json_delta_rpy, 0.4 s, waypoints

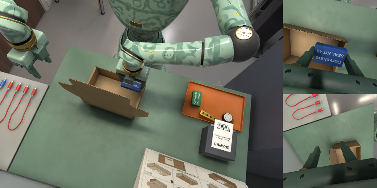R 556 -195 1014, 10 0 -100, -100 0 -10, 56. L 454 90 900, 0 0 -100, -1 100 0, 79. Base. Camera 741 188 1591, -34 -6 -94, -33 94 6

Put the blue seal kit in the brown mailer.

{"right": {"position": {"x": -0.3, "y": 0.1, "z": 0.1}}, "left": {"position": {"x": 0.3, "y": -92.7, "z": -17.2}, "rotation": {"roll": 0.0, "pitch": 0.0, "yaw": -0.7}, "grip": 0.63}}
